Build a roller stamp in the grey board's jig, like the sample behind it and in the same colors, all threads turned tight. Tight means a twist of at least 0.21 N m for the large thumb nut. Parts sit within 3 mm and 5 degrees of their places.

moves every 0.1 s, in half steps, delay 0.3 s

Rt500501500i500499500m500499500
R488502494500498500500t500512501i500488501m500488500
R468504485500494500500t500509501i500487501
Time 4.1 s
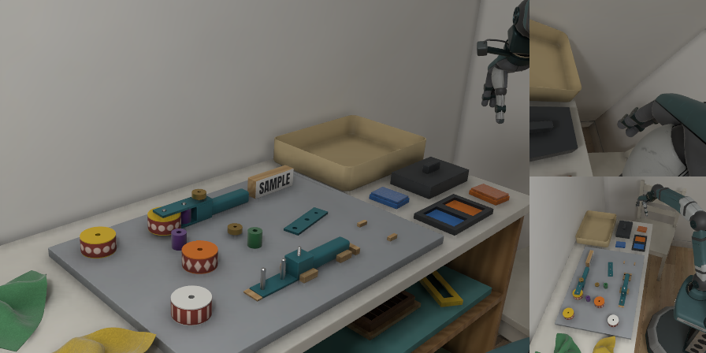C523 R627593571501600500510500599096t515488623i521606624m504606625e618533455

R441504475500490500500t500507501i500494500m500490500
R417506465500486500500t500504500i500497500
R403508458500482500500t500508501i500496501m500499500
R397510457500480500500t500501500i500499500
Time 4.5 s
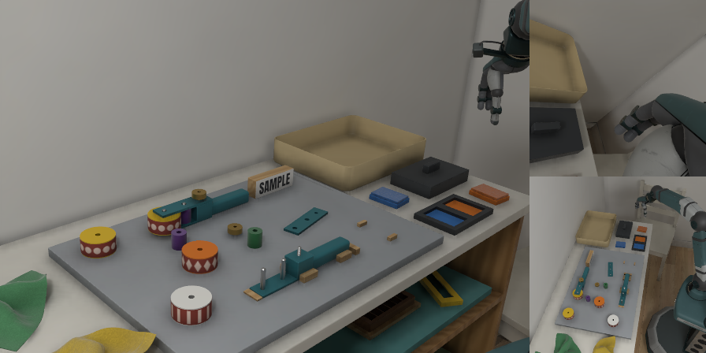C523 R623594569501600500507500600082t515497624i521594625m504596625e617532453

R395510456498480501500t500506501i500495500m500496500
R395510456498480501500t500499500i500501500m500499500
R392508456498478501500t500506500i500498500m500498500
R392508456500478500500t500497499i500503500m500501500
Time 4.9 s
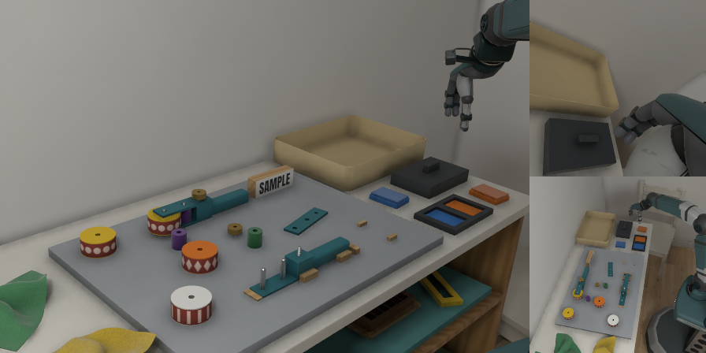C523 R604596561501600501494500600075t515502625i521591626m504593625e613529446

R392510456500478500500t500497499
R392510453500478500500
R392510453498478501500
R392510456498478501500
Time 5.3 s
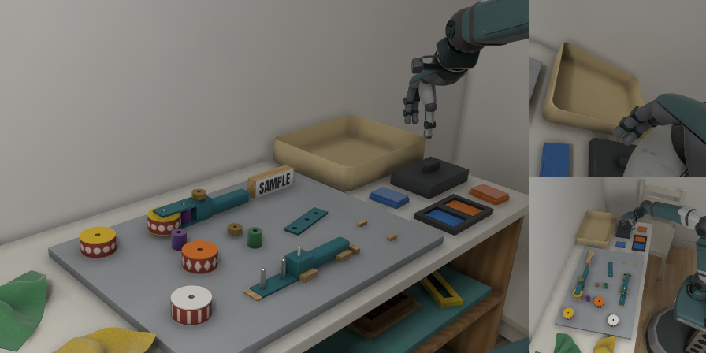C523 R582598552501600500479500598072t515504625i521591626m504592625e609527440

R392510456500476500500
R391510454500476500500
R392510453499478503500
R392510453499478503500
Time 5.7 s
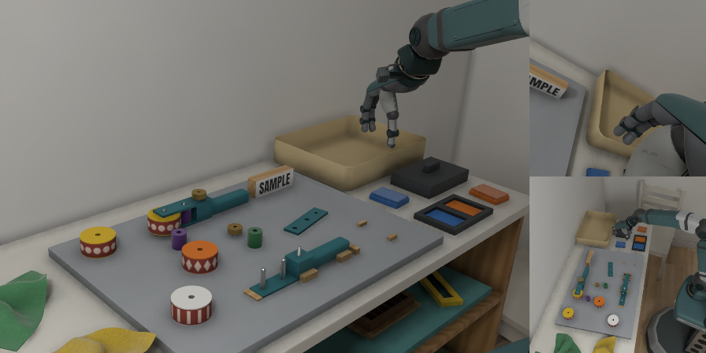C523 R561600543501600500463500593076t515501624i521592626m504592625e606526437

R392510453500478500500
R392510453500478500500
R392510453500478500500
R392510453500478500500
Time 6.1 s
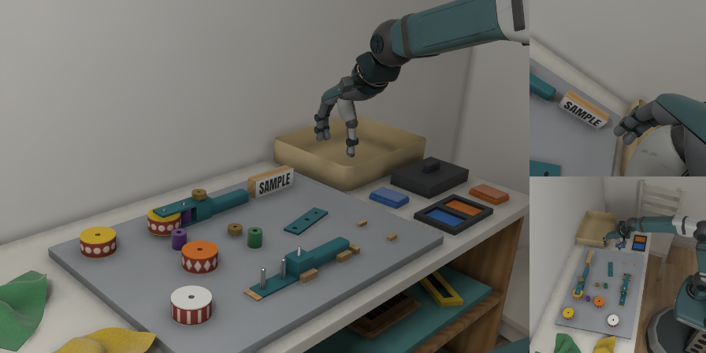C523 R540602534501600500448500586076t515501624i521592626m504592625e602527437

R392510453498480501500
R394510452499480503500
R394510452501480502500
R394508452501480502500
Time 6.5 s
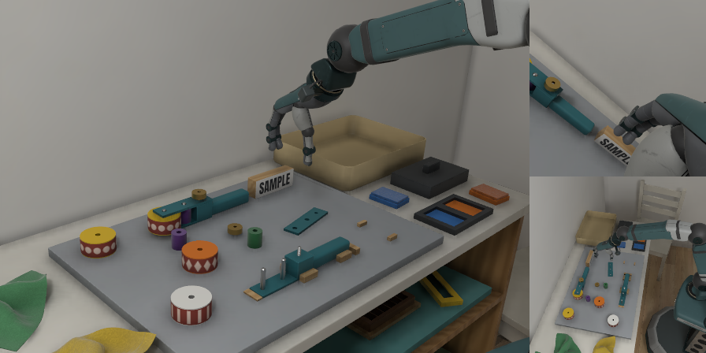C523 R518604525501600500435500576076t515501624i521592626m504592625e595529439

R394510452500482500500
R395510453498482501500
R395510453500482500500
R397510452501484502500
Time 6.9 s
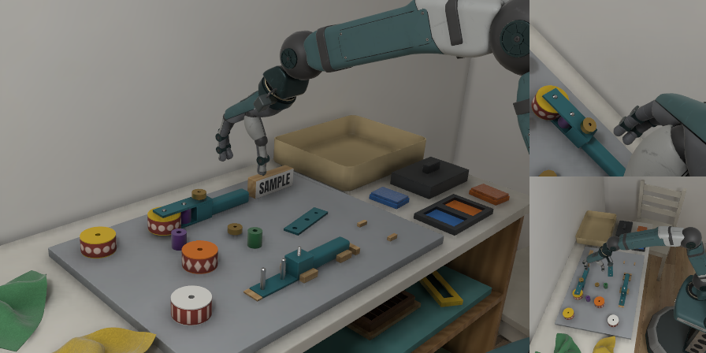C523 R497606515501600500425500566076t515501624i521592626m504592625e586532441

R397510452499484503500
R397510452499484503500
R395510453501484502500
R395510453500486500500
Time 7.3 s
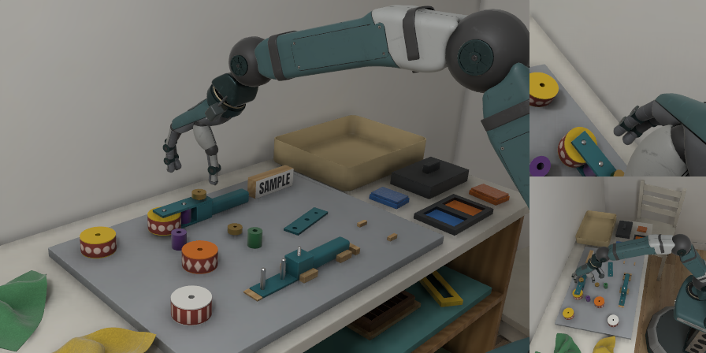C523 R475608506500600500417500556076t515501624i521592626m504592625e574538444

R398510454498486501500
R402514456499488503500
R425520464501490502500
R456532479
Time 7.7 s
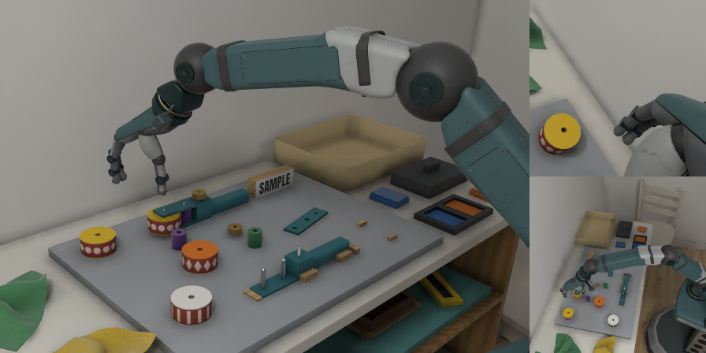C523 R454610497501600500412501547076t515501624i521592626m504592625e560549445

R483528490
hold
R499502498
hold
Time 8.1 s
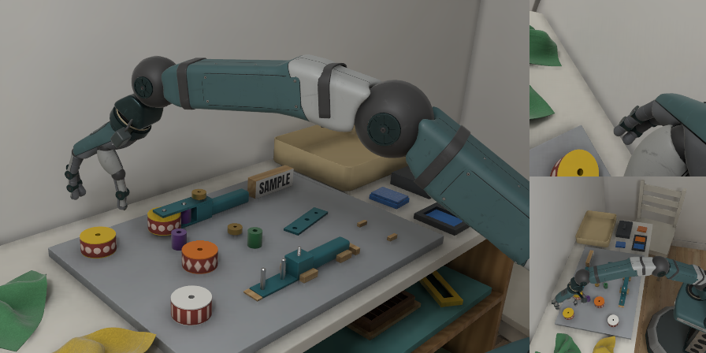C523 R441616491501600500409501542076t515501624i521592626m504592625e549561446

Rt500502500m500499500
R500512500500500500500t500505500i500497500m500496500
R498532501
R496552501i500497500
R496562501t500503500i500500499
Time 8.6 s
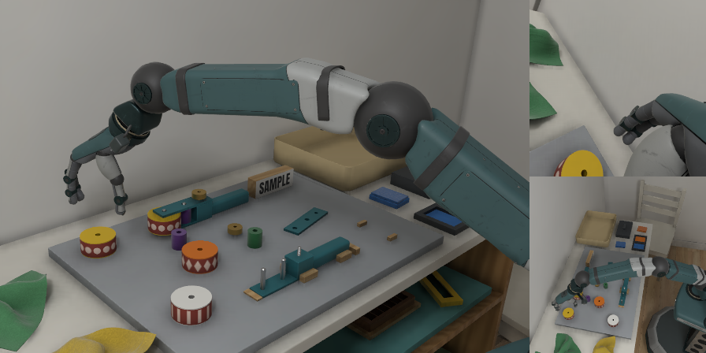C523 R440616491500600500409500542076t515502624i521592626m504592625e549562445

R497560499t500507500i500497500m500498500
R500550500t500512500i500490500m500488500
R500532500t500511500i500487500m500488500
Rt500499500i500489500m500490500
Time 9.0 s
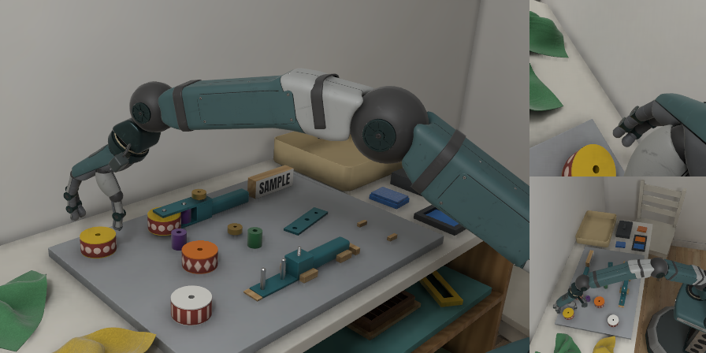C523 R439626491500600500409500542068t515506624i521589625m504588625e547564446

Rt500502500i500502500m500502500
Rt501509499i499500500m500502499
Rt501515498i500498499m500501499
Rt501511499i500495499m500497499
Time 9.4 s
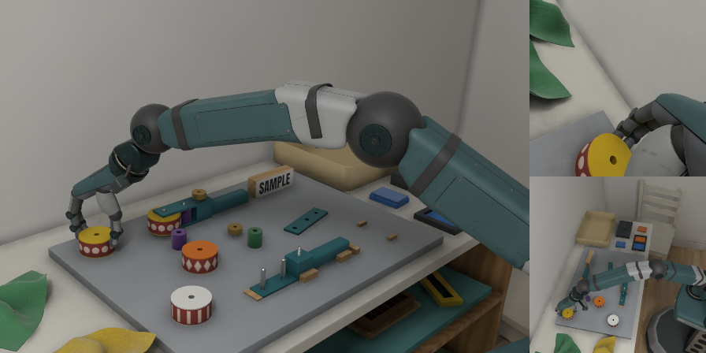C523 R439632491500600500409500542051t515513624i521580626m504579626e547565446

Rt500511499i500490499m500492499
R501486502
R501466502t500512498
R512442496t501513498m501495499
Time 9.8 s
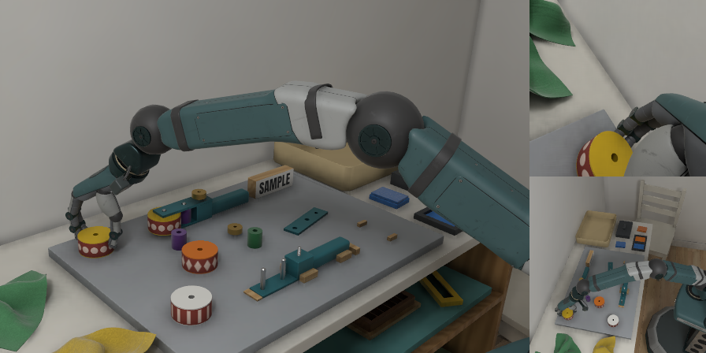C523 R439633491500600500409500542050t515517624i521582625m504582625e547565446

R526424489
R552430481
R581460469
R598486462500502500500
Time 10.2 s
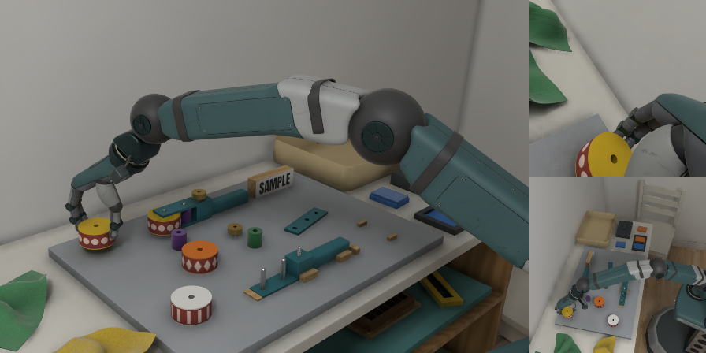C523 R440627491500600500409500542049t515515624i521580625m504579625e548563446

R604496460
R605500462
R605500462
R604500460499502498500
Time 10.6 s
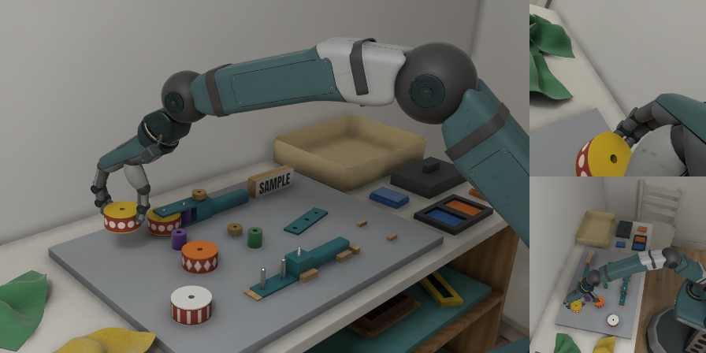C523 R455618485499600500409499542049t515515624i521580625m504580625e561546440

R602500461
R602500461
R602500461499502498500
R602500461
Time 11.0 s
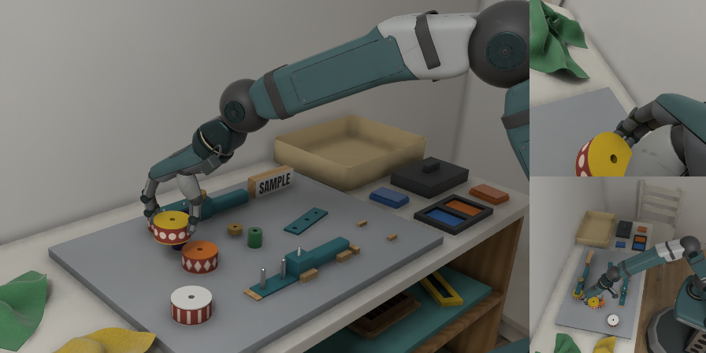C523 R476617477499600500410499543049t515515624i521580625m504580625e579532432

R600500462499502498500
R582506471
R552516481
R526518492
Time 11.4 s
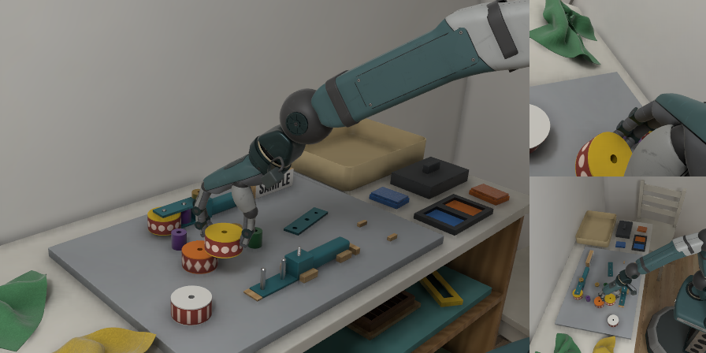C523 R497618469499600500410499544049t515515624i521580625m504580625e596525424

R508510497499500498500
hold
R500500500499500498500
hold
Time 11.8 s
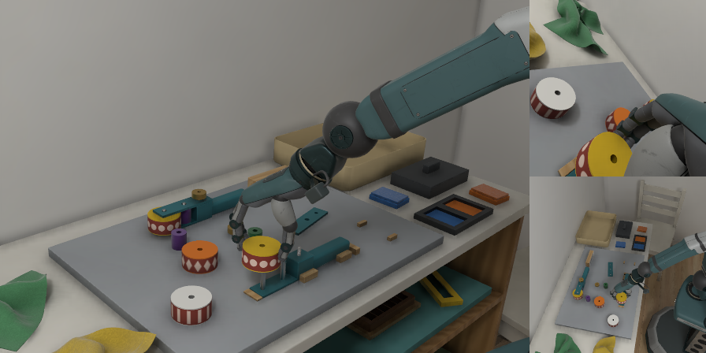C523 R510620464499600500411499545049t515515624i521580625m504580625e606524420

hold
R498502501
R501506502
R501510502
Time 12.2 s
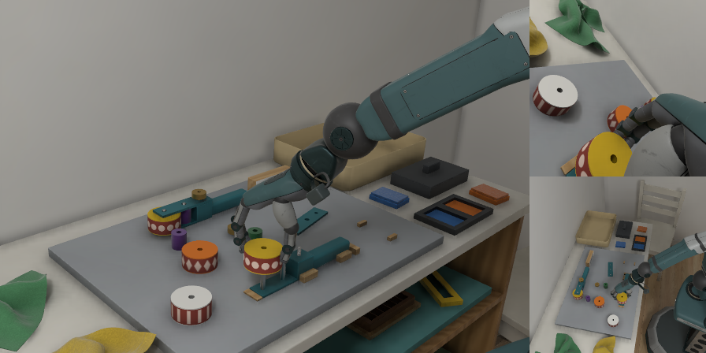C523 R510620464500600500411500545049t515515624i521580625m504580625e606524420

R503510501
R502512499
R500512500
R500512500
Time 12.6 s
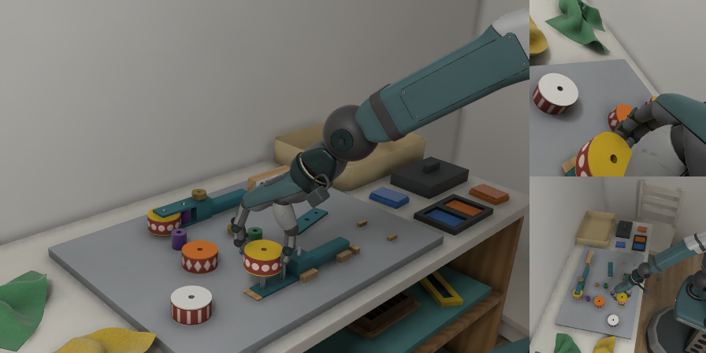C523 R510622464500600500411500545049t515515624i521580625m504580625e605524420

R501512502
R501512502
R500512500
R500512500
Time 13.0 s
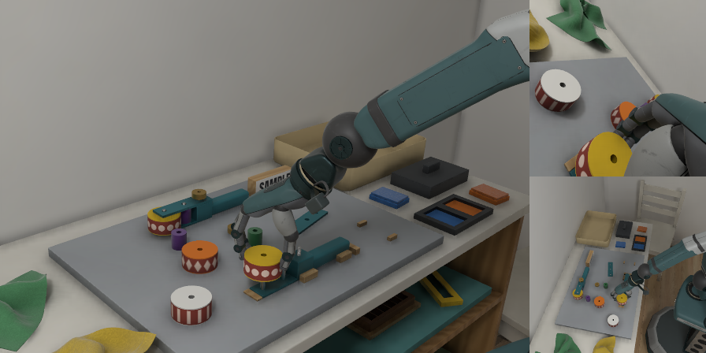C523 R510624464500600500411500545049t515515624i521580625m504580625e604524421

R500510500
R500510500
R500512500
R500512500
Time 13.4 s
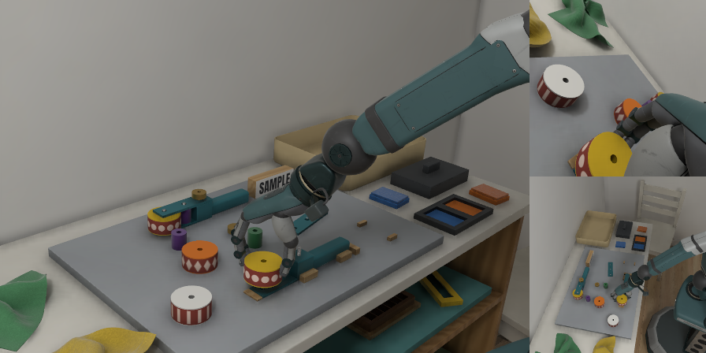C523 R510627464500600500411500545049t515515624i521580625m504580625e603524421

R500512500
R500512500
R500512500
hold
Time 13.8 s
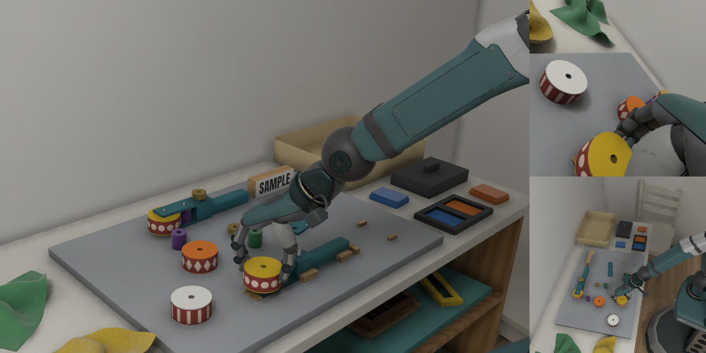C523 R510629464500600500411500545049t515515624i521580625m504580625e601524422

hold
hold
R501500502i500493500m500496500
Rt501507500i499499501m500493497
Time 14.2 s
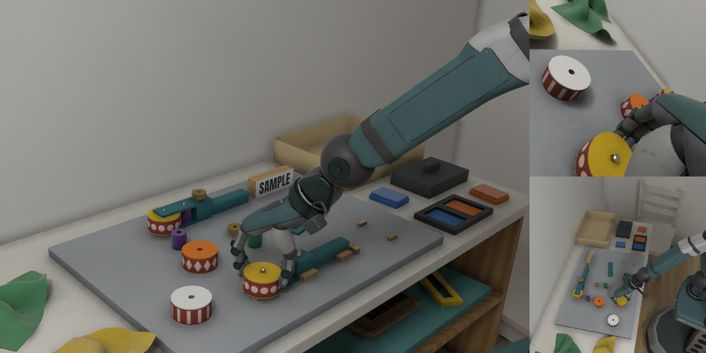C523 R510631464500600500411500545049t515515624i521580625m504580625e600525423

Rt500494502i498510502m500473483
Rt500481501i498520500m501467467
Rt499480499i495522497m503469454
Rm503475459
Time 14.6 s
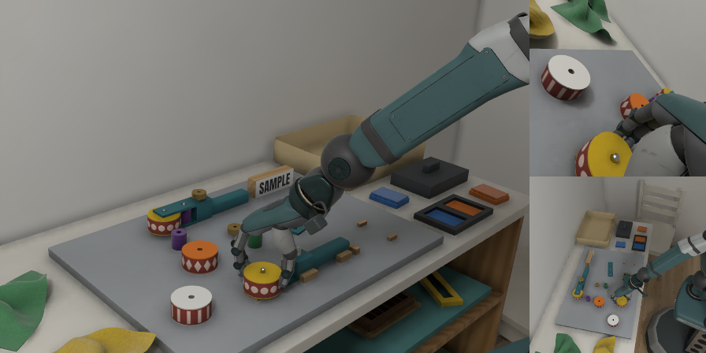C523 R510631464500600500411500545050t516514625i521581626m504578624e600525423

R511502488t500491498i497505498m502482468
Rt500494498m500497491
Rt500496499
hold
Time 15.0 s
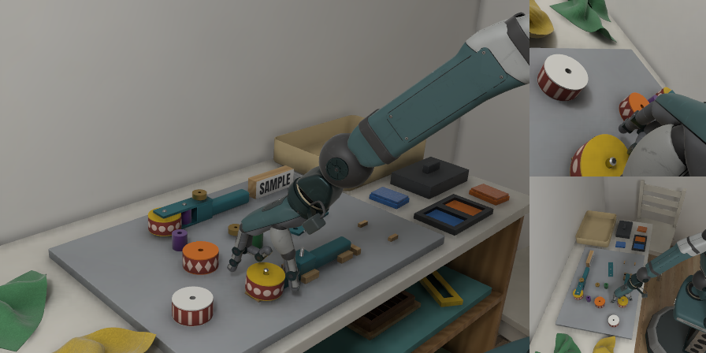C523 R510631464500600500411500545065t515493624i516602625m506545579e599525423

hold
hold
R500480500t500503501i499496501
R498460504t500511501i500487501
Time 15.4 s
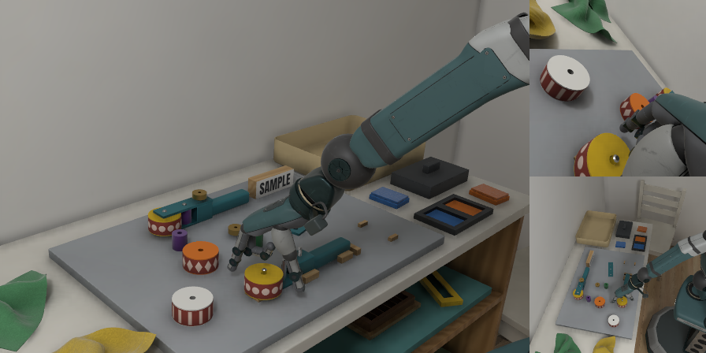C523 R510631464500600500411500545071t515488623i516604625m506544574e600525423

R484442516t500511501
R463438530502500499500t500513500i500492499
R442456547503498498500t500511500i500492499
R427480560506498498500t500512500i500489500
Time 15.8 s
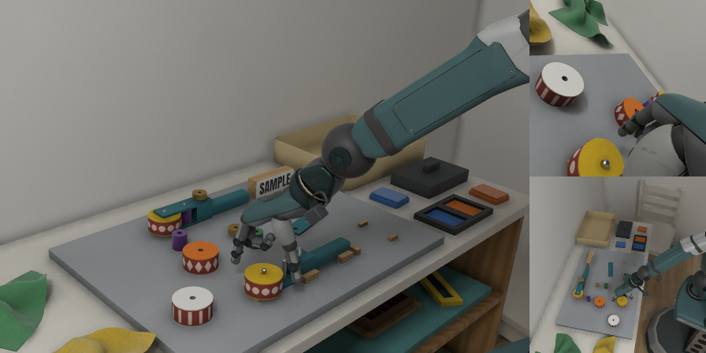C523 R510626465500600500411500545059t515495625i515594627m506544574e602524422

R420498567506496498500t500513500i500488500
R421500569506496498500t500511500i500495500
R423500568506496498500t500503500i500495500
R422502566506496498500t500502500i500496500
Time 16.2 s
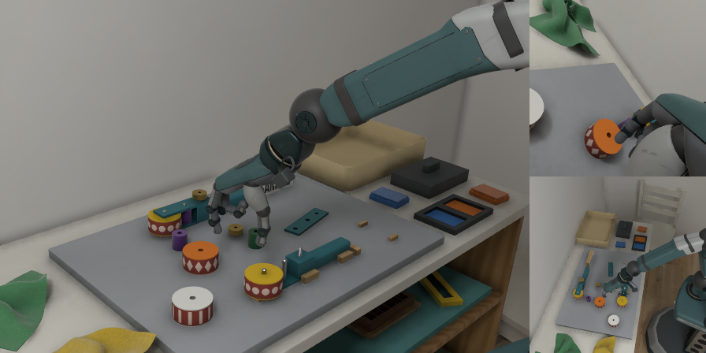C523 R497619475502600503410500544038t515509624i516582625m506544574e596526425

R427508563506496498500t500502500
R436514556506496501500t500499500i500499500
R459524536t500504499i500495499m500500499
R481532518503498501500t500501500i499500500m500500501
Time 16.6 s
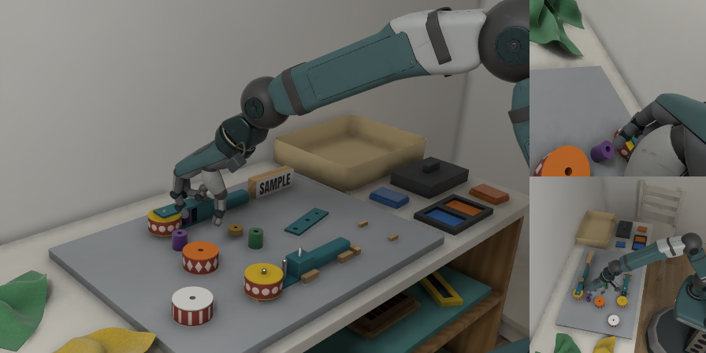C523 R481619489504600506409501541028t515516625i516575625m506543574e580532435

R496522505t500505500i500496500m501500500
R498508501501500502500t500501500i500502500m500500501
hold
R502500499
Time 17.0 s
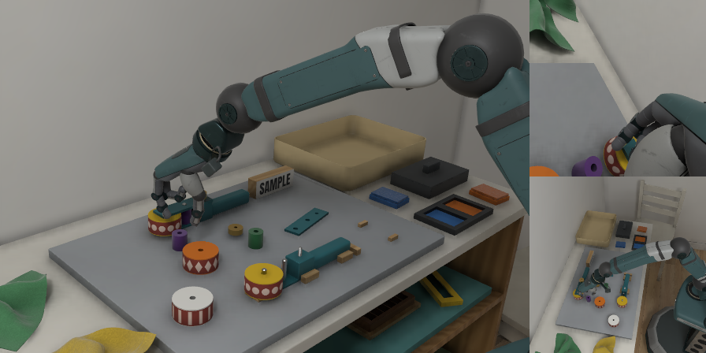C523 R474624495504600508408501539025t515519624i515573625m506543574e571539441

R502504499
R502516499t500504500i500496500m500500499
R502532499i500496500m500501500
R500540500t500504500i500496500
